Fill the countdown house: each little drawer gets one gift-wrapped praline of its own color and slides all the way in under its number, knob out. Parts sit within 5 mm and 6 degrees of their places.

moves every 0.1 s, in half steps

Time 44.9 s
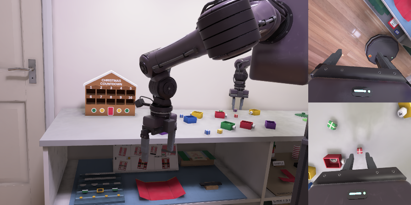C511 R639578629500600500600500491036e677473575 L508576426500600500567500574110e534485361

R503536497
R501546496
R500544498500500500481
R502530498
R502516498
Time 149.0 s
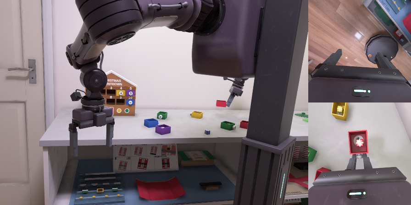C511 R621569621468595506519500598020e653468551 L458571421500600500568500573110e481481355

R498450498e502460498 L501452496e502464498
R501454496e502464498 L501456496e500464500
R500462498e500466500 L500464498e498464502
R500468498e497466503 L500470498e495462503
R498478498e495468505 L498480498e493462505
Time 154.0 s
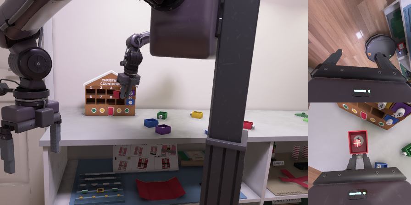C511 R462555553480595525577500564020e536456573 L437561375500600500538500593110e483469322

R402504499500534500500e374508477
R402502510500534502500e390506470
R402504518500532502500
R404504528500530502500
R407504535500528500500
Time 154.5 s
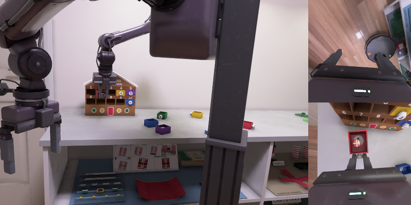C511 R436556557488595530592500540020e506458564 L437561375500600500537500593110e483470322

R412504538502526500500
R420506538502522502500
R442504532502516502500
R466500523502510500500
R489498512
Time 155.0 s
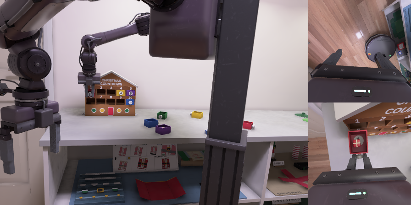C511 R416558565494595532598499521020e489463551 L437561375500600500537500593110e483470322

R501498506
R503498503500500502500
hold
hold
hold
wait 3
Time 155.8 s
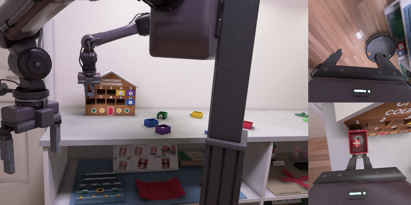C511 R417558566493595532598500521020e489463551 L437561375500600500538500593110e483470322

hold
hold
R505500505
hold
hold
hold
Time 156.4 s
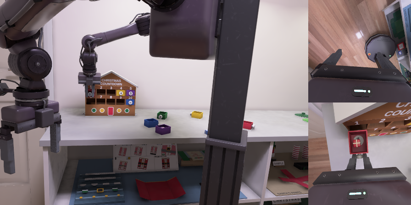C511 R417558566493595532598500521020e489463552 L437561375500600500537500593110e483470322

R504498493496500511500
R505496485491500523500
R507496485490500528500
R509496488490500527500e553496538
R525496497492500517500
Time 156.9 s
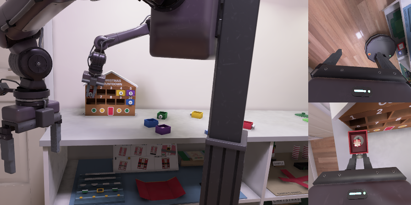C511 R418557563474593525596521521020e501462561 L437560375500600500537500593110e483470322

R535498508
R508500502
R473500490
R472498488
hold
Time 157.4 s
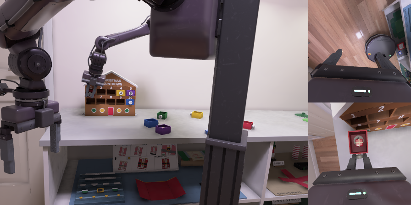C511 R417558562473593524595522521020e502462562 L437561375500600500537500593110e483470322

hold
hold
hold
hold
R500500510504500489500
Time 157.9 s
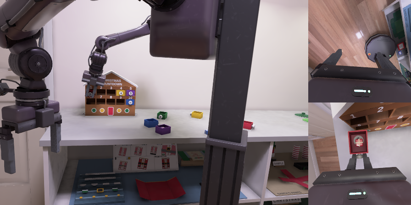C511 R418558563474593525596521521020e502462562 L437560375500600500538500593110e483470322

R501502516509500477500
R499500516510500473500
R501500516510500473500
hold
R503498503503500497500
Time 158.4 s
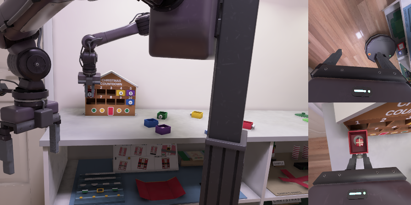C511 R417558566493595531598501521020e490462552 L437561374500600500538500593110e483470322

R505498503
hold
hold
hold
hold
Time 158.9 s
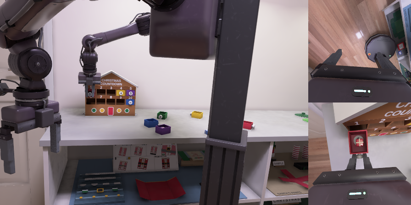C511 R417558566493595532598501522020e489462552 L437561375500600500538500593110e483470322

hold
hold
hold
R500498510
R496498520500498498500
R498498520
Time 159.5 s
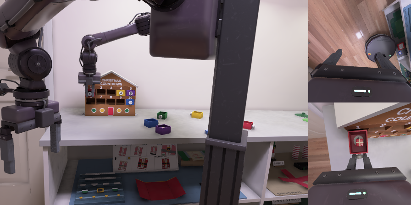C511 R416558569493595532597500522020e489462551 L437561375500600500537500593110e483470322

R499498516
R502498511502500502500
hold
hold
hold
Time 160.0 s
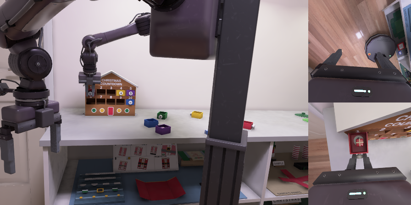C511 R416558571493594532598500522020e489463551 L437561375500600500538500593110e483470322

hold
hold
R497498512
R495498525
R494498536
R493500541
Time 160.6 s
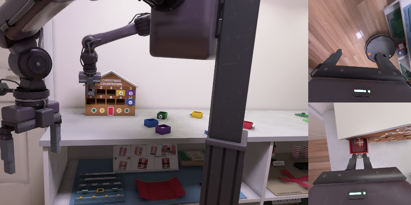C511 R415558576493594532598500522020e488463550 L437561375500600500538500593110e483470322

R493500541
R492498535
R495498525
R497500516500500500515
hold
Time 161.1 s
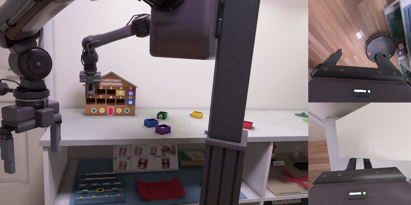C511 R413558584493595532598500522020e485465547 L437560375500600500538500593110e483470322

R499498504
hold
hold
hold
R508498493
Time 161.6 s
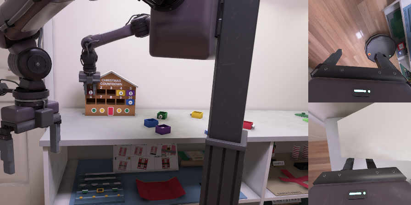C511 R412558584493595532597500522035e485465546 L437561374500600500537500593110e483470322

R512496482
R526498473500502500500
R543500472502504500503
R570504480504510499500
R591510487505514497500e548492541
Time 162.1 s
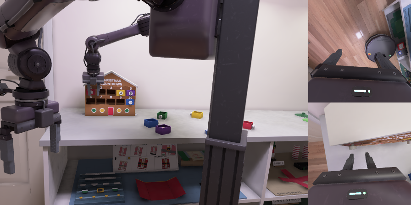C511 R421558578494594534598499518035e493463555 L437561375500600500538500593110e483470322

R603518498507514497500e553496540
R605522506506516499500e559500539
R607522509506516499500
R607520509507516497500
R607520509509516498500
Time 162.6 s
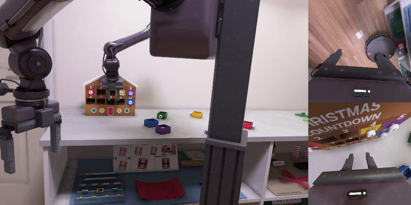C511 R447563578500592540600498505038e511462566 L437560375500600500538500593110e483469322

R607520509509516498500
R607522507508516500500
R605520506508516500500
R607520509508516500500
R607522509510516500500e547500508
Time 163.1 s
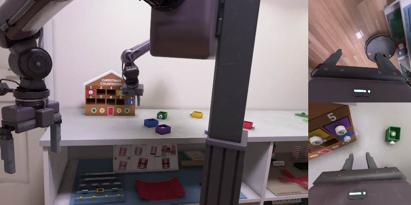C511 R479570581508588547599497487038e528464571 L437560375500600500538500593110e483469322

R605522508510516500500
R603520508510516500500
R601520507508514500500
R593518506508512500500
R569512505506510501500
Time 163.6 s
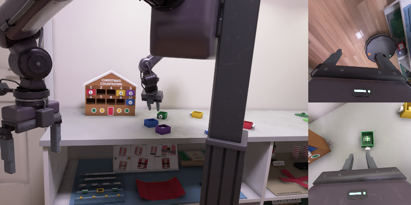C511 R505575583515583553597499474038e543464572 L437560375500600500538500593110e483469322

R542506503504506501500
R520502500
hold
hold
hold
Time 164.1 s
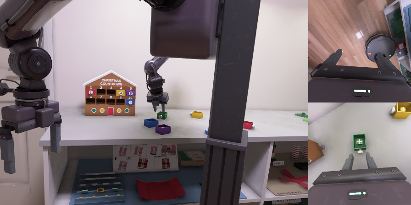C511 R513577583517582555596500471038e546464572 L437560375500600500537500593110e483469322

hold
hold
hold
R498500498
hold
hold
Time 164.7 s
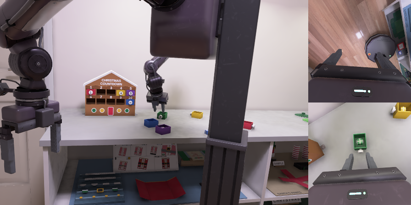C511 R512577583517582555596500471038e545464572 L437560375500600500538500593110e483469322

hold
R507518506
R510538512500502500500
R511546517
R508544518500500500475
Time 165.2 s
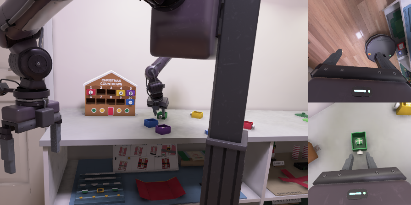C511 R514585586517582555595500470038e543467572 L437560375500600500538500593110e483469322

R507530514
R505516507
R503506503
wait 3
R502498500500500500492
hold
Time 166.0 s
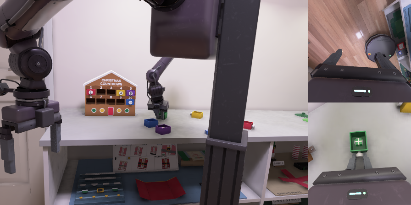C511 R514588588517582555595500470020e542468572 L437560375500600500538500593110e483469322

hold
R500482498
R498466498
R488454497500498500500
R473448492500494500500
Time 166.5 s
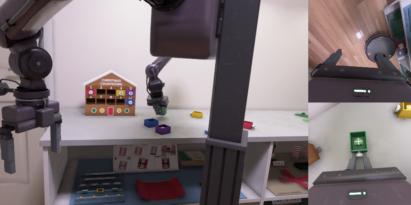C511 R512581587516582555596500472020e545466572 L437560375500600500538500593110e483469322

R444448484502490500500
R421452477502486500500
R408462472500484500500
R404472469500482500500
R403478467500482500500
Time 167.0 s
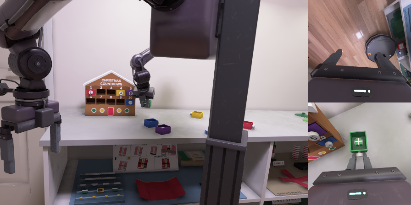C511 R489570580508582557599500486020e535465572 L437561375500600500537500593110e483469322

R403478467500484500500
R403476467500482500500
R404476469502482500500
R404476471502482500500
R399476474500482500500e432496475
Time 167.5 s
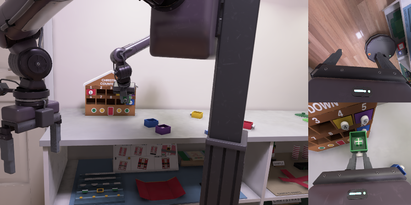C511 R461564572499582558600500503020e515467567 L437561375500600500538500593110e483469322

R400476480500482500500e434488474
R401476487500482502500
R405478494500482502500
R415480498500484502500
R436484501500490502500
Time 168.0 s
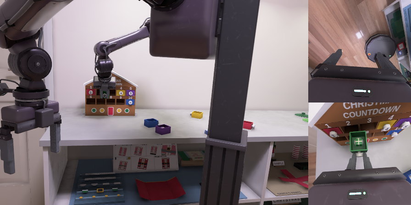C511 R434558569489582556598500519020e501465560 L437561375500600500537500593110e483469322

R462490504500494500500
R483494502
hold
hold
hold
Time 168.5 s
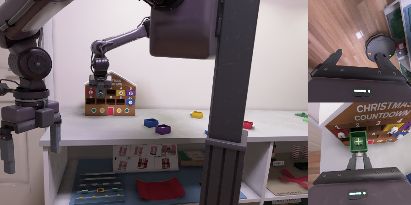C511 R431557569488582556598500521020e498465558 L437561375500600500538500593110e483469322

R503500503
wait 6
R504498501
hold
R504498501
hold
hold
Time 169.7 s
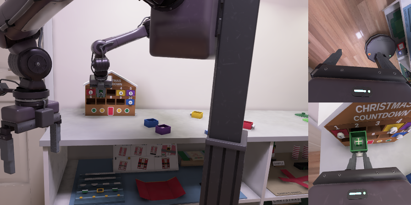C511 R431557570488582556598500520020e498465559 L437561375500600500538500593110e483469322

R502498509500498500500
R503498515502496500500
R502498519
R500498518
hold
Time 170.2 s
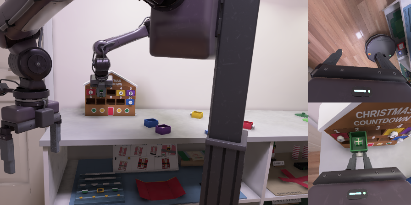C511 R431557573487581557598500522020e499464560 L437561375500600500538500593110e483469322

hold
hold
hold
hold
R499500512
R496500526
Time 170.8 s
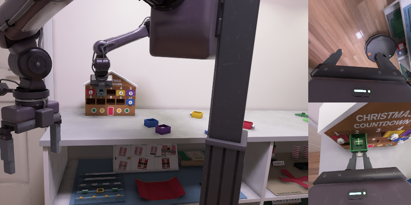C511 R430557574487581557598500522020e500464560 L437561375500600500538500593110e483469322

R496500538
R495498544
R495498542
R494500536
R498500526
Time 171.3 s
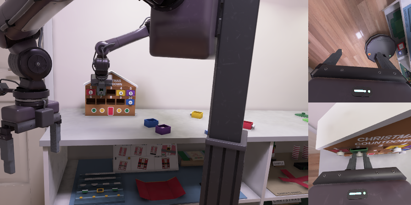C511 R428558586487582556598500522020e501464561 L437561375500600500537500593110e483469322

R501498516500500500515
hold
R503498503
hold
hold
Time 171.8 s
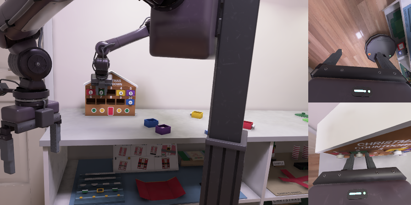C511 R428557587487582556597500522035e501464561 L437561375500600500538500593110e483469322

hold
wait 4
R500500498
hold
hold
hold
